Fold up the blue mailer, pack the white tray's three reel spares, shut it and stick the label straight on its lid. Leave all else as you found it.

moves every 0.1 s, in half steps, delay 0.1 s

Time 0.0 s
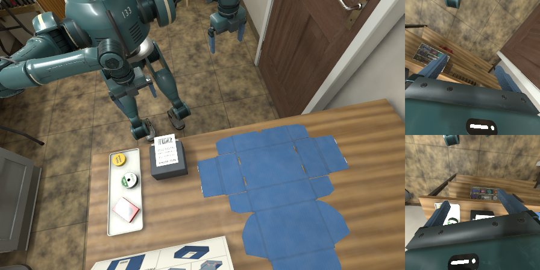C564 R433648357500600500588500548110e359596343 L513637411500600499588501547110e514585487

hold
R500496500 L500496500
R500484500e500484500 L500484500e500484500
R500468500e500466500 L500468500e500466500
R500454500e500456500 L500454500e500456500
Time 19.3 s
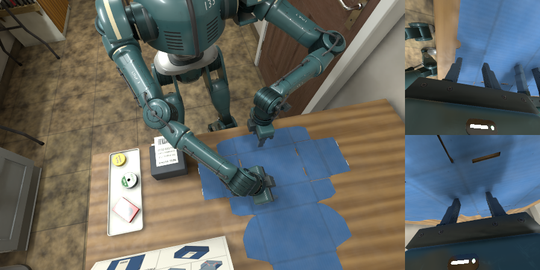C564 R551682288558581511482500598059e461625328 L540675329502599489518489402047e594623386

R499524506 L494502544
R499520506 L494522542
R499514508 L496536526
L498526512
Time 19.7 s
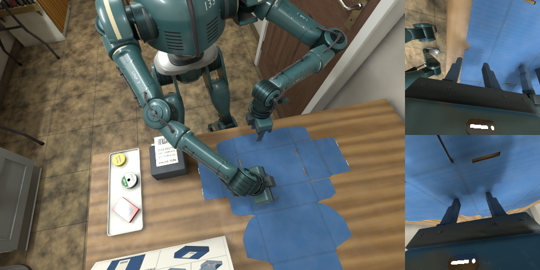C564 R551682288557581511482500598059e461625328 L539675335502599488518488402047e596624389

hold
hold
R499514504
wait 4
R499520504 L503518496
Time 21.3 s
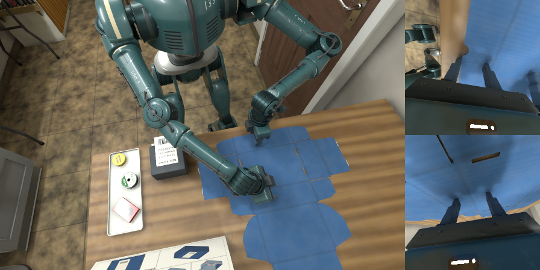C564 R551682288557581510482500598059e461625328 L539683333502600492517491402049e594627388

L505492479
L505486481
L505482482
hold
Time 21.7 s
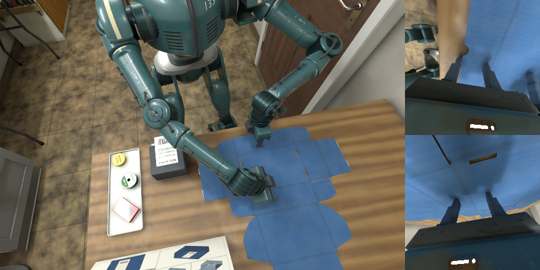C564 R551682288558581511482500598059e461625328 L539682332502600491518491402048e594627388

hold
hold
L505486482
L505476481
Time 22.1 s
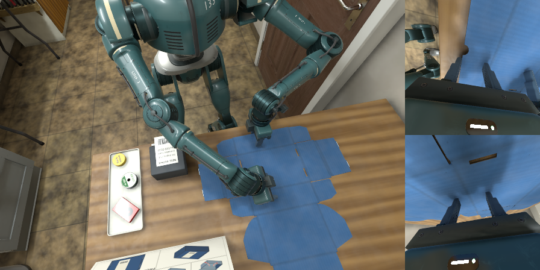C564 R551682288558581510482500598059e461625328 L539681332502600491518491402048e594626388

L506470475
L506466471e500478488
L506472475
L505478479
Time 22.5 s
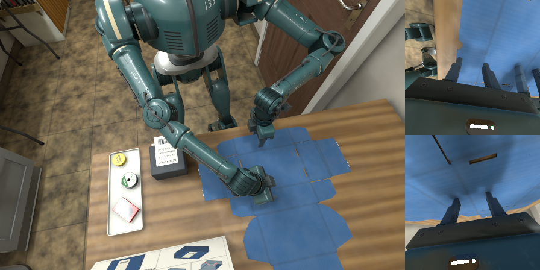C564 R551682288558581511482500598059e461625328 L540675329502599489518489402047e594623386

L504488486
hold
hold
hold
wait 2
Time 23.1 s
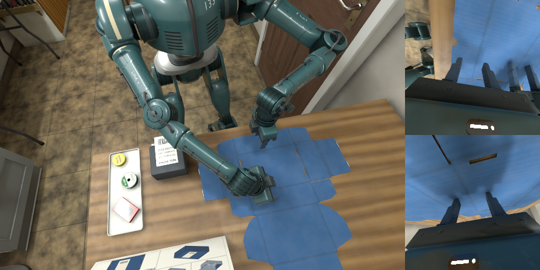C564 R551682288558581510482500598059e461625328 L541671326502599488518488402047e593621385

L502504498
hold
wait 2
R499520508 L498502514498498500500
R499514510 L495502532496498499500
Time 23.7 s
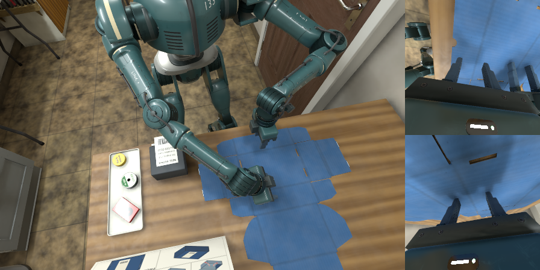C564 R551682288557581510482500598059e461625328 L541672326502599489518488402047e593622385

R497514520e479506491 L491504547494500499500
R496514530 L489504561494502499500
R494514544 L488504571494502499500
R492514551 L487508573492500499500
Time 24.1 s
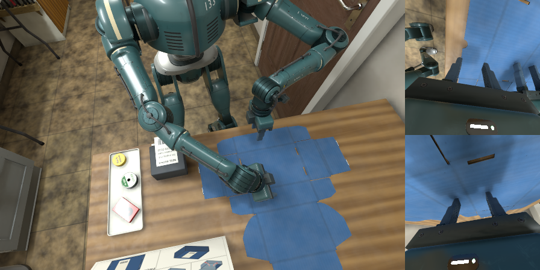C564 R550682290557582510482500598059e456626326 L539672336503599484518484403047e597623390

R490514553 L487516561492500499500
R490514553 L491524545494500499500
R491516547 L496530528496500499500
R492516539 L498528512496500499500
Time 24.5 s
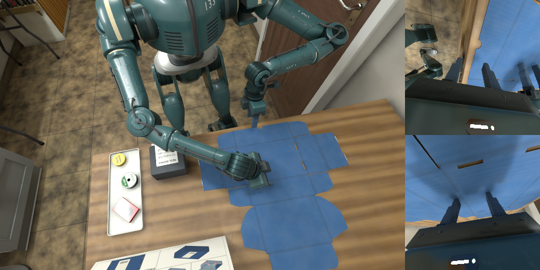C564 R548682300557581510482500598059e447629323 L536676350504598478518478404047e600625398

R496516526 L499518504
hold
hold
hold
